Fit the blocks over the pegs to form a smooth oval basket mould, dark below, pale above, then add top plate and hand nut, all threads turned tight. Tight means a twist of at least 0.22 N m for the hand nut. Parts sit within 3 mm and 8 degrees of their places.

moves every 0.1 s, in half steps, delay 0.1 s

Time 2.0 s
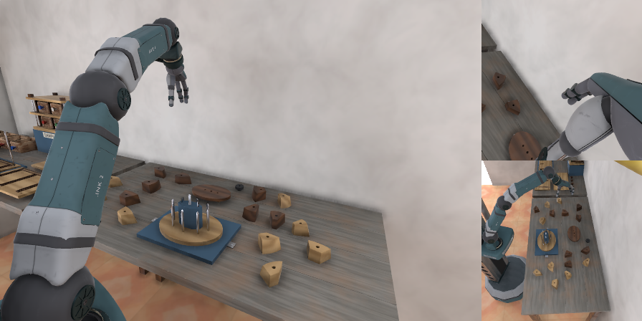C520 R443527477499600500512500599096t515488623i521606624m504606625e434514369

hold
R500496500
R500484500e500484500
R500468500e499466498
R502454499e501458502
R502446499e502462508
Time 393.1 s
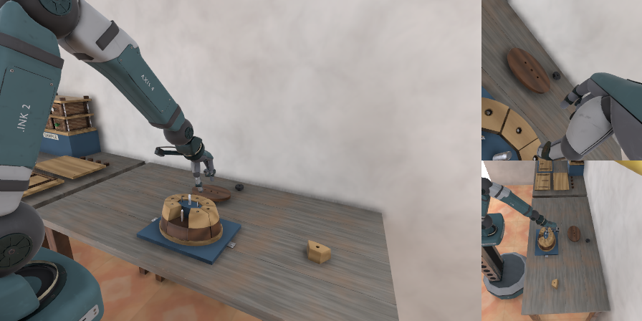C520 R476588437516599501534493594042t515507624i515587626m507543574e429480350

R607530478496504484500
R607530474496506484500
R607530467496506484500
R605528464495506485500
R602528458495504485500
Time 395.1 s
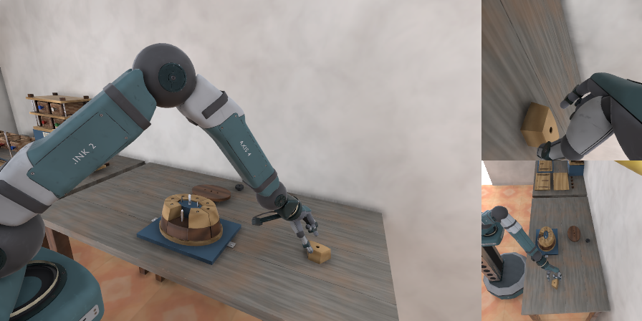C520 R555614401549585480544495590042t515507624i515587626m507543574e469503355

R500504500t500507500i500496500
R500510500
R500516500i500496500
R498520501501500497500t500504500i500496500
R498518501t500503500i500496500
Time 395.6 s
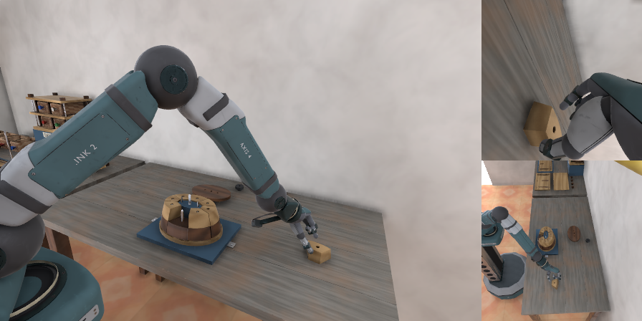C520 R555616401549585480544495590035t515513624i515583626m507543574e470504356

R498512501t500503500i500496500
R500506500t500503500i500495500
Rt500503500i500495500
Rt500503500i500494500
Rt500504500i500494500
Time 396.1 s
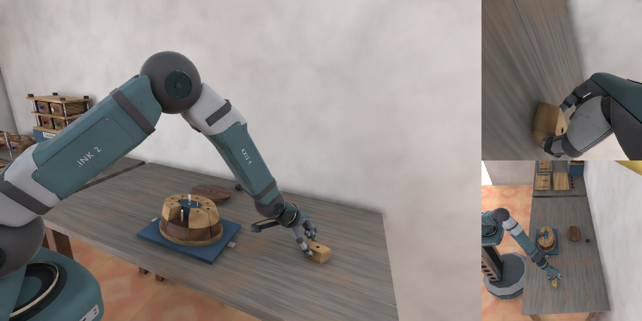C520 R555619401550584481544494590027t515518624i515576626m507543574e471506357

Rt500504500i500494500
Rt500504500i500494500
Rt500502500i500496499
Rt501503500i501495499m500500498
Rt501506499i501494499m500500497
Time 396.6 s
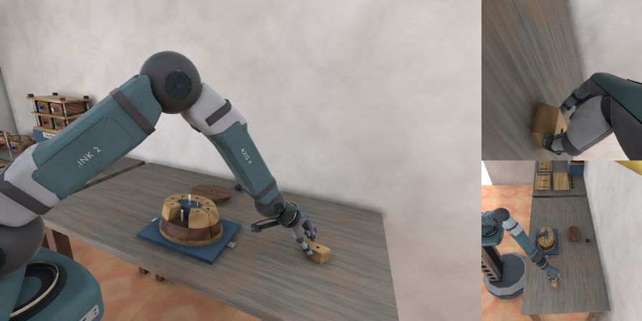C520 R555619401550584481544494590022t515520625i515571626m507543574e471506357

Rm500500497
Rt500506499m500500497
hold
hold
R501500502502502504500m500501498
R503500501504506509500
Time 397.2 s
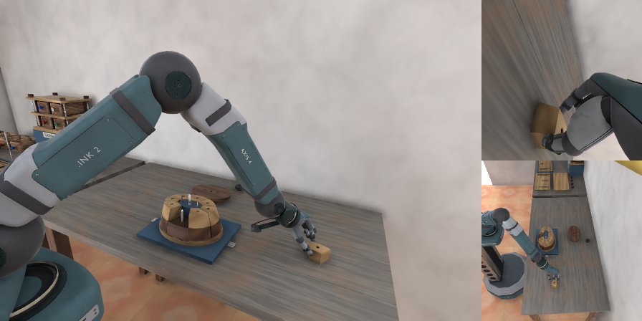C520 R555619401550584481544494590022t515520624i515571626m507543569e471506357

R502500499507512514500
R504500498511516517500
R504500498513520518500
R504500500514522520500
R504500498514524520500
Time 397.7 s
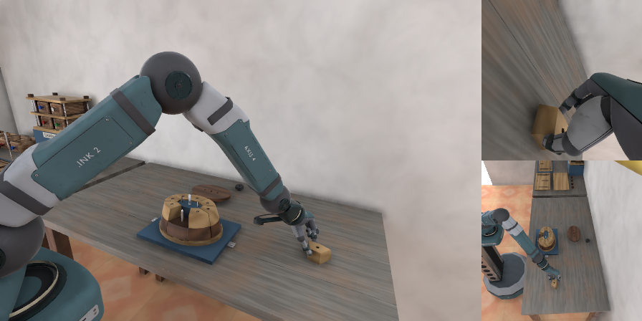C520 R556619401537591482555494583022t514520624i515571626m507544568e471506356

R505500497513524518500
R504500498514524515500
R504500498516524514500
R503500496516526514500
R504500496516526514500
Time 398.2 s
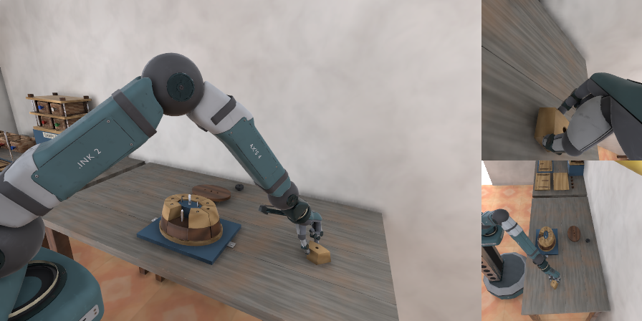C520 R556619401519598489573494568022t514520624i515571626m507544568e472506355

R503500496515524513500t502505500
R503500496513520509500
R502500499510514506500
R502502499506508504500
R500502500503504501500
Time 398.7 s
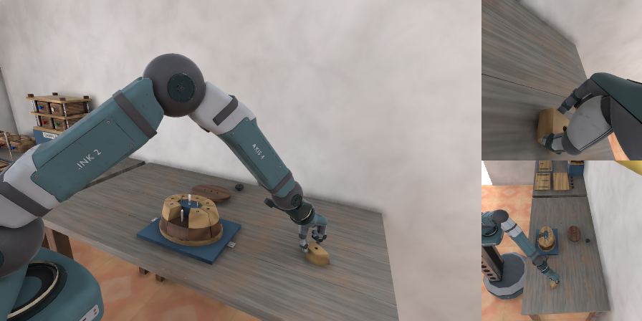C520 R556619401507600499586494551022t515520625i515571626m507544568e473507354

hold
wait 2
Rt501510498i501490498
Rt501515496i501485496m500500499
R500500500t501517496i502482496m500500497
R498494501501502502500
